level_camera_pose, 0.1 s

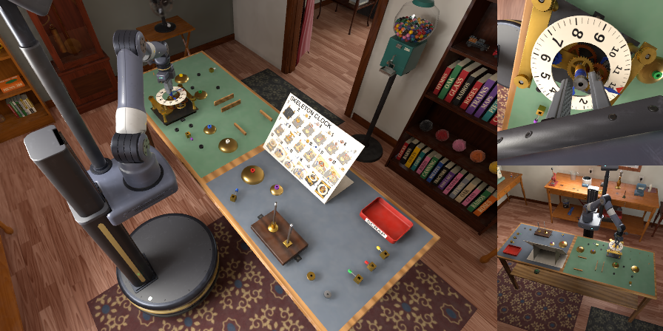R -417 946 1315, 0 100 0, 19 0 98, 27. Base. Camera 1099, 0 77 64, 100 1 0
R396737579500600500519500598027 B500500500

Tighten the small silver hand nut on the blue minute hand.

R396736579500600500470500596027
